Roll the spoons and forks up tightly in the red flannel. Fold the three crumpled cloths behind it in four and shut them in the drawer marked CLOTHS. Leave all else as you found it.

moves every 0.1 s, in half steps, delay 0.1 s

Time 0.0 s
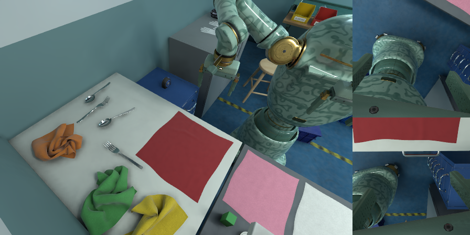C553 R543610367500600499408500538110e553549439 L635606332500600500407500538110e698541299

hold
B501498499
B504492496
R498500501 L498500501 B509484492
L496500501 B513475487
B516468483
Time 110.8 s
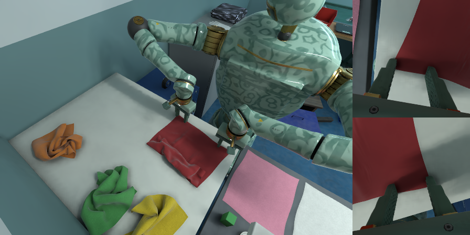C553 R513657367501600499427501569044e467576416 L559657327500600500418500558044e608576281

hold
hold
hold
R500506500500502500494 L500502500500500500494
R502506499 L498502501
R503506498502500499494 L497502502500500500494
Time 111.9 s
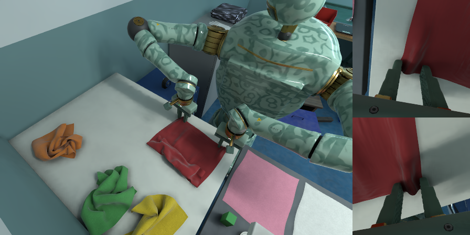C553 R515657365500600499428501569022e467576414 L558657328500600500418500558022e607576282

R505506496502500499494 L494502505500500500494
R505506496 L495502504
R505506496500500500495 L495502504500500500494
R505506496 L495502504
R505506496500500500497 L495502504500500500497
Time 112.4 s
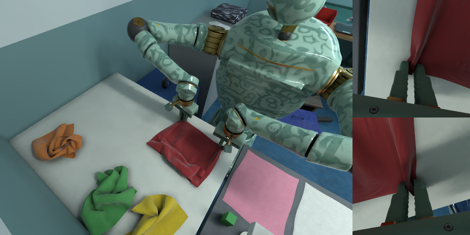C553 R516657364500600499428501569010e467575412 L556657329500600500418500558010e606576282

R505506496 L494502505
R505506496 L494502505
hold
hold
R502506499500500500497 L499502498500500500497
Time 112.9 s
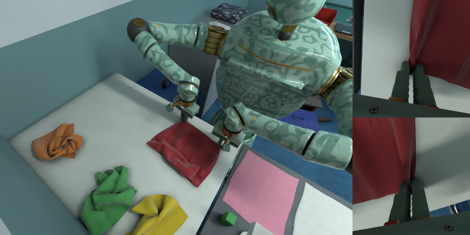C553 R517657363500600499428501569005e467575410 L555657329500600500418500558008e604576283

L497502500500500500504
L498502501500500500504
L500502500500500500504
L500502500500500500504
R501506502500500497504
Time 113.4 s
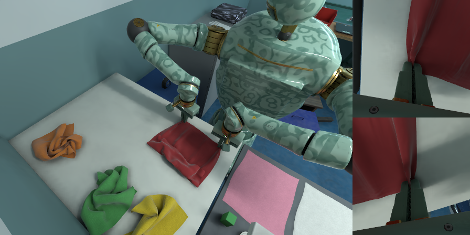C553 R517657363500600499428501569002e467575410 L555657329500600500418500558002e604576283

hold
hold
hold
R496496498500496500500 L499492496500508500500
R492484496500494500500 L497478490500516500500
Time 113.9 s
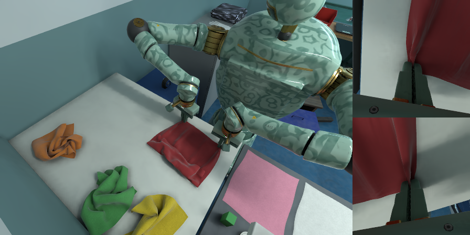C553 R517657363501600499428501569002e467575410 L555657329500600500419500558002e604576283

R486468488500494500500 L492464483500514500500
R482458483500496500500 L486456478500510500500
R477456477 L479456476
R475460474 L475458471
R472464471 L474462470
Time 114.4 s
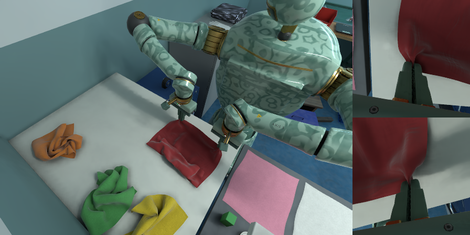C553 R512648359501600499425501567002e468571413 L551647324500600500425500566002e607572283

R471466466 L471466469
R470470465 L470472468
R467472465502500499500 L469474466502500499500
R467476465505500496500 L467476465505500496500
R467478465508500494500 L467478465508500494500
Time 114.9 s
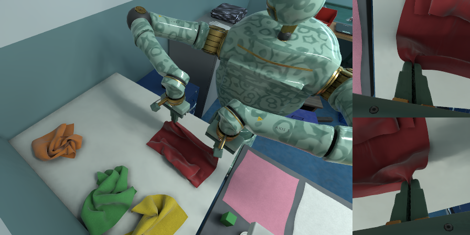C553 R504640350502600500425501566002e469567412 L543639315501600501425500566002e607568284

R469482463509500493500 L467482465507500492500
R469484463509500493500 L467484465508500491500
R466488463508500494500 L466488463508502494500
R463492463505500494500 L465492461508500494500
R465496461504500495500 L465496461505500496500
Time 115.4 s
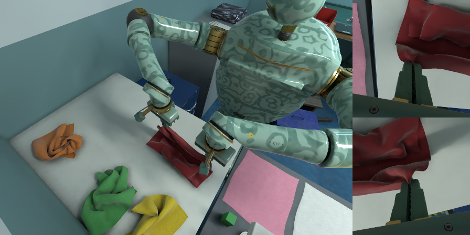C553 R495636340509599509425501566002e470565405 L535635305508599510425500566002e601570286

R465500461503500498500 L465500461503500498500
R465504461503500498500 L465504461502500499500
R465506461 L464506460502500499500
R465508461502500499500 L464508460
R465510461 L464510460
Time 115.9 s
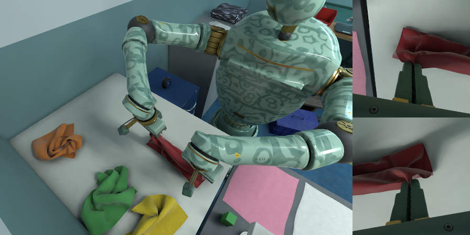C553 R485636329512599512425501567002e472568395 L525636294511598514425499566002e592575292

R466518463498500504500 L465518461e454542546
R467524465496500505500 L467524465495500504500e457544546
R474526470495500506500 L475530471491500505500e468536537
R480526478492500506500 L480528478491500505500e477524533
R486522485492500506500 L485522484492500506500e485516519
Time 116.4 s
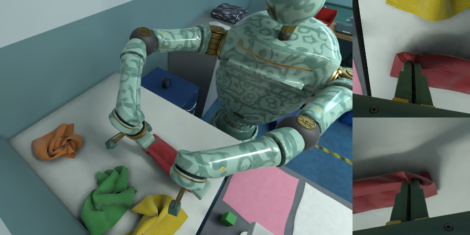C553 R477642320510599510425501567002e475573386 L517642285510599511425500566002e581585303

R490516490495500504500 L489516489494500505500e491510512
R495508494 L495508494
R500504500498500501500
hold
hold
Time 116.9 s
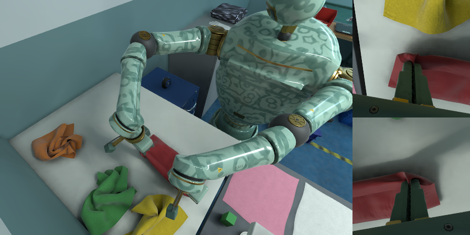C553 R476645318508599507425501567002e475575385 L515645283507599508425500566002e578587307

hold
hold
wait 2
L500498500e500508503
Le500514503
hold
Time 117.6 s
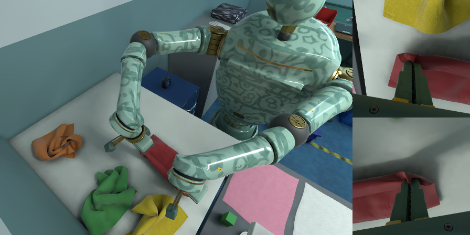C553 R476645318508599507425501567002e474575386 L515645283507599508425500566002e578588307

Le500510503
hold
R500500500 L498502501e497510510
R499510498 L497510500e484500528
R498520497 L498522497e476488541
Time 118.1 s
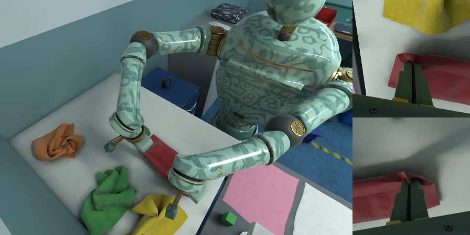C553 R475646318508599507425501567002e474575386 L515645283507599508425500566002e577590308

R498526497 L499524496e490498523
R499528498 L502524496498500501500e507518492
R502528499 L502526499e508518494
R502524499 L501526502e497508510
R501514502 L500516503e496500511
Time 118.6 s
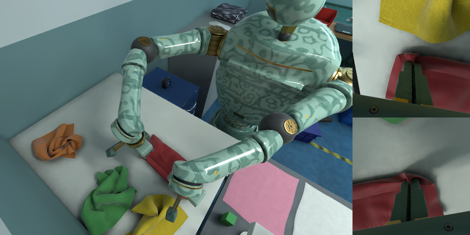C553 R475653317508599507425501567002e475579384 L515652282507599508425500566002e575592312

Le499498506
hold
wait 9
R500500500
hold
hold
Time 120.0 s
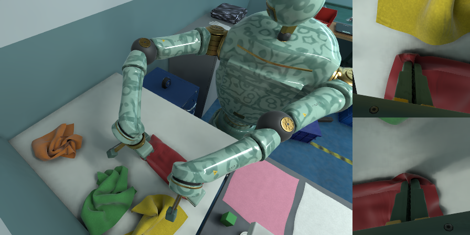C553 R475654317508599507425501567002e475580384 L515654282507599508425500566002e574592313

R500498503500500500510 L500498500498500501510e496494508
R496498505500500500519 L500498497498498501519e498494507
R493498508 L499498496497498502500e521522466
R493498508501500502513 L508498494495498504513e555558424
R492490509498496504500 L519490495492494506500e569562419
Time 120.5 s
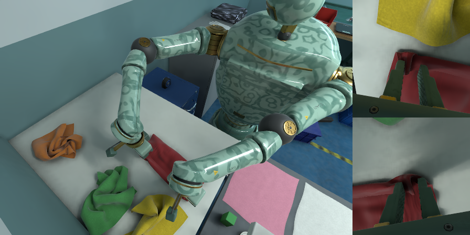C553 R474654318508599507425501567034e475580384 L515654282506600506424500565033e576593312

R493476513492492506509 L526476498492490506510
R492460522489486509500 L526460505494486505500
R494448528489478509509 L528448506497482502508
R493444533491470505500 L532446505498476501500
R491450540496466501505 L535450506500470500505
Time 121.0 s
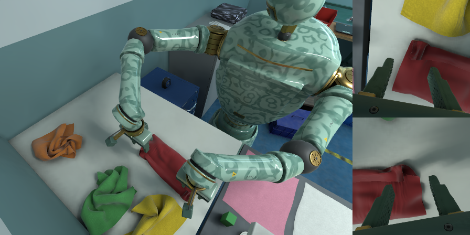C553 R472645323501600500417501556052e471576393 L521645281501600500417500556052e590602296

R487460545500464500500 L536458505502466499500
R486468547500464500500 L535466503502464499500
R488476543502468499500 L533474500502468499500
R489484539502474499503e496490534 L528480501502472499503
R491490530500480500500e497494525 L520488500502476499500
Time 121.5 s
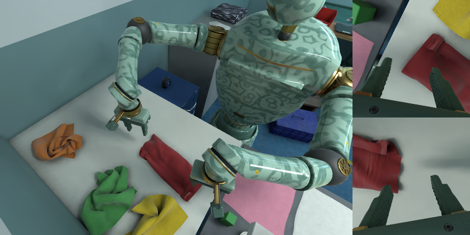C553 R468636334501600499404501528060e468573407 L530636282500600499404500529060e599598287

R493494523500486500500 L514494499502482499500
R495498514502492499500 L508496501
L504498502
L503498500500500500500
hold
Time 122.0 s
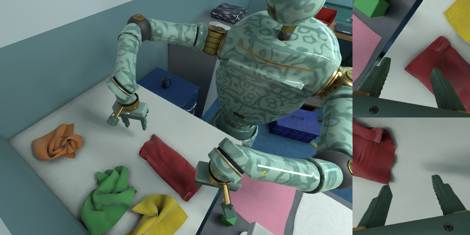C553 R466636338501600499402501519060e467573411 L533635282501600500402501519060e602596285

R501498502
Le502488496
Le507466492
Le508450491
L501498502e507444492
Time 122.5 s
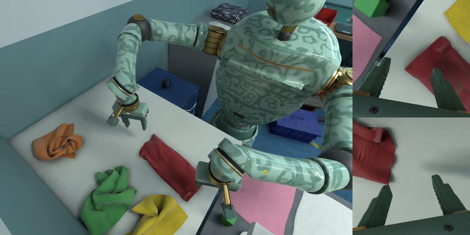C553 R466635338501600500402501519060e467573411 L533635282501600500402501519060e603593284

Le506442495
Le504442499
Le502444503
L501498502e501444507
L500498500500498500500e499456508
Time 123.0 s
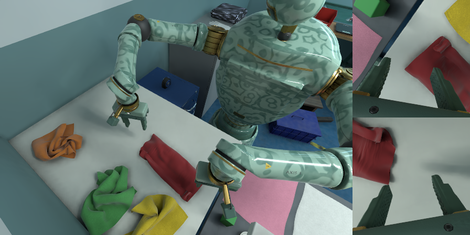C553 R466636338501600500402501519060e467573411 L533635282500600500402500519060e604578283

hold
hold
hold
R504498499498496501500 L500498503500510500500
R507498499498492501504 L499498506500518500504
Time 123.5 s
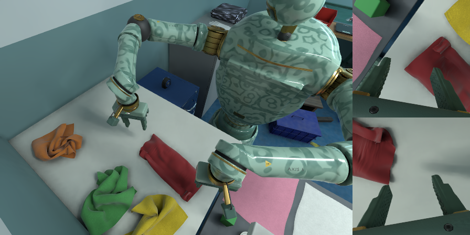C553 R466635338501600499402501519060e467573411 L533635282500600500402500519060e604572284

R509500498498488501500 L499500508498528501500
R510500497498486501503 L497500510498534501505
R512498496498484501500 L496500511498536501500
R514498495497482500500 L496500511498538501500
R514498495497482500500 L496498511498538501500
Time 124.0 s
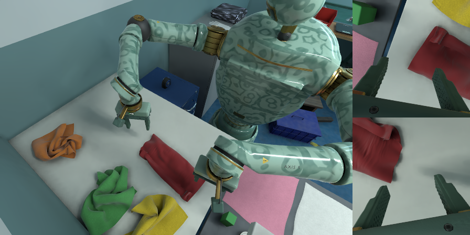C553 R469635337500600498400500506067e467573411 L532635284500600499411500545067e604574284

R514500495497484500504 L496498511498538501505
R514500495497484500500 L494500512498536501500
R515500493497482500500 L494500512497536502500
R515498493497482500500 L493500511497538502500
R515498493497482500504 L494500512500538503503
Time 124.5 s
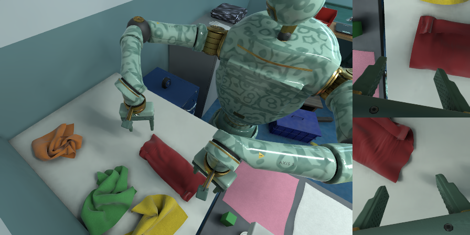C553 R473636335501600496400501490071e467574411 L530635287498600498432500573072e603577284

R514500495497482500500 L494500512500536503500
R515500493497482500500 L493500513498536504500
R515500493497484500500 L491500512498536504500
R517500492497482500503 L491500512500538503503
R515500491497482500500 L494500512498538501500
